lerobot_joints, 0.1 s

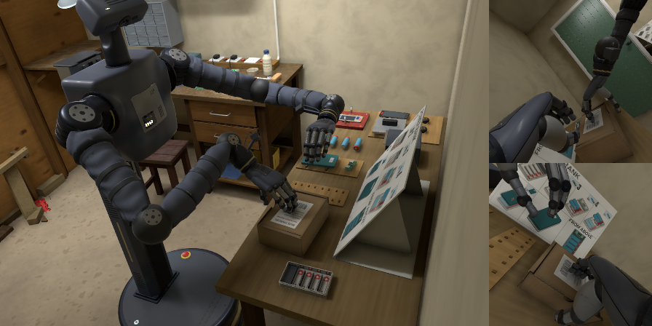R joints 54 22 -74 111 12 -97 80, 530 -38 76, 18 -3 -98, 97 -14 18, 77, tips 15 1 124, 21 92 126, 3 93 125, -13 93 121, -27 94 107. L joints 56 34 -51 66 -46 70 98, 587 90 158, -1 -67 -75, 1 75 -67, 19, tips 15 -30 124, 21 -63 126, 4 -64 125, -12 -64 121, -27 -66 110. Torso joints 692. Base. Camera 877 -850 780, -40 74 -53, 91 41 -12
{"right_j1.pos": 54.3, "right_j2.pos": 22.1, "right_j3.pos": -73.9, "right_j4.pos": 111.0, "right_j5.pos": 11.6, "right_j6.pos": -97.5, "right_j7.pos": 80.1, "right_grip.pos": 80, "right_thumb_x.pos": 14.5, "right_thumb_y.pos": 1.0, "right_thumb_z.pos": 124.2, "right_index_x.pos": 21.0, "right_index_y.pos": 92.1, "right_index_z.pos": 125.7, "right_middle_x.pos": 3.3, "right_middle_y.pos": 93.1, "right_middle_z.pos": 124.9, "right_ring_x.pos": -12.7, "right_ring_y.pos": 93.0, "right_ring_z.pos": 121.4, "right_little_x.pos": -27.3, "right_little_y.pos": 94.0, "right_little_z.pos": 107.4, "left_j1.pos": 56.1, "left_j2.pos": 33.8, "left_j3.pos": -51.5, "left_j4.pos": 66.1, "left_j5.pos": -45.7, "left_j6.pos": 70.1, "left_j7.pos": 98.3, "left_grip.pos": 19, "left_thumb_x.pos": 15.0, "left_thumb_y.pos": -29.7, "left_thumb_z.pos": 124.0, "left_index_x.pos": 20.6, "left_index_y.pos": -63.2, "left_index_z.pos": 125.9, "left_middle_x.pos": 4.0, "left_middle_y.pos": -63.6, "left_middle_z.pos": 124.8, "left_ring_x.pos": -12.2, "left_ring_y.pos": -64.1, "left_ring_z.pos": 121.3, "left_little_x.pos": -27.1, "left_little_y.pos": -65.7, "left_little_z.pos": 109.5, "t1.pos": 692.0, "forward.pos": 0.0, "left.pos": 0.0, "turn_left.pos": 0.0}

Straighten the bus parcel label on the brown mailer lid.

{"right_j1.pos": 53.8, "right_j2.pos": 22.1, "right_j3.pos": -74.1, "right_j4.pos": 110.0, "right_j5.pos": 11.8, "right_j6.pos": -96.4, "right_j7.pos": 80.1, "right_grip.pos": 79, "right_thumb_x.pos": 14.6, "right_thumb_y.pos": 1.1, "right_thumb_z.pos": 124.2, "right_index_x.pos": 21.2, "right_index_y.pos": 92.1, "right_index_z.pos": 125.1, "right_middle_x.pos": 4.5, "right_middle_y.pos": 91.7, "right_middle_z.pos": 125.6, "right_ring_x.pos": -12.8, "right_ring_y.pos": 92.9, "right_ring_z.pos": 121.4, "right_little_x.pos": -27.3, "right_little_y.pos": 94.2, "right_little_z.pos": 107.5, "left_j1.pos": 57.2, "left_j2.pos": 38.1, "left_j3.pos": -51.7, "left_j4.pos": 70.6, "left_j5.pos": -47.0, "left_j6.pos": 67.3, "left_j7.pos": 102.9, "left_grip.pos": 20, "left_thumb_x.pos": 14.8, "left_thumb_y.pos": -29.8, "left_thumb_z.pos": 124.0, "left_index_x.pos": 20.6, "left_index_y.pos": -63.3, "left_index_z.pos": 125.9, "left_middle_x.pos": 4.0, "left_middle_y.pos": -63.6, "left_middle_z.pos": 124.8, "left_ring_x.pos": -12.2, "left_ring_y.pos": -64.2, "left_ring_z.pos": 121.2, "left_little_x.pos": -27.1, "left_little_y.pos": -65.9, "left_little_z.pos": 109.6, "t1.pos": 691.6, "forward.pos": 0.0, "left.pos": 0.0, "turn_left.pos": 0.0}
